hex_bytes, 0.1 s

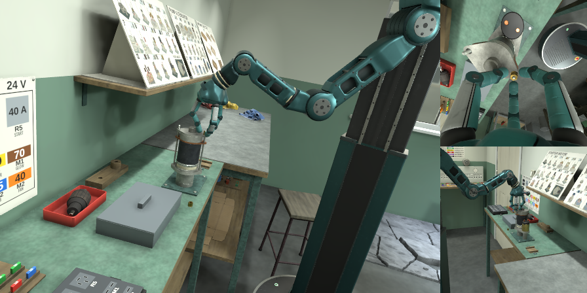R -2 249 915, -4 100 0, 98 4 -18, 23, tips 0 -20 152, 17 10 152, -17 10 152. Base. Camera 462, 6 31 95, 98 -18 0

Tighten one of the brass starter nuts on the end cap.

800800800800800800E4F800800800800800800800800800800800800
